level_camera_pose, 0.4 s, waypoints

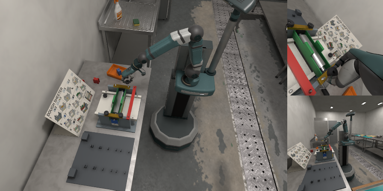R -98 1064 911, -1 100 1, -99 -1 -15, 13, tips 15 28 124, 16 67 125, 6 45 63. Base. Camera 1305, 2 80 59, 100 -2 0
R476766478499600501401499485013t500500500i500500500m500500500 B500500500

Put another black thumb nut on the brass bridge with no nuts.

R476771478500600501401500485000t501515496i502486496
